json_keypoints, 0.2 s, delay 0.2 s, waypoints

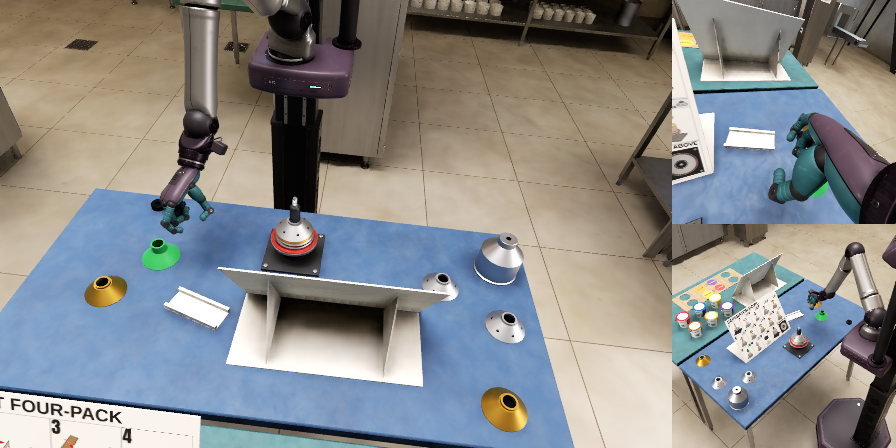R 584 -135 154, 23 29 -93, 79 -62 0, 29, tips 16 17 107, 16 77 108, 6 44 74, -10 40 66, -21 39 60. Base. Camera 1306 211 893, -73 -2 -68, -9 99 7
{"arm": {"points": [557.0, -170.3, 265.8, 565.1, -119.9, 154.5, 603.4, -149.9, 154.3], "thumb": [16.1, 16.7, 107.0], "index": [16.5, 77.1, 107.7], "middle": [6.5, 43.6, 74.4], "ring": [-9.8, 40.4, 65.9], "little": [-21.1, 38.7, 59.7]}, "base": [0.0, 0.0, 0.000]}

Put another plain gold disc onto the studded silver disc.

{"arm": {"points": [601.9, -262.3, 235.8, 616.6, -213.6, 124.5, 650.2, -247.9, 124.3], "thumb": [15.2, 16.6, 107.0], "index": [16.4, 77.3, 107.7], "middle": [6.5, 43.6, 74.6], "ring": [-9.8, 40.6, 65.4], "little": [-21.7, 39.4, 58.9]}, "base": [-0.7, -0.1, 0.000]}
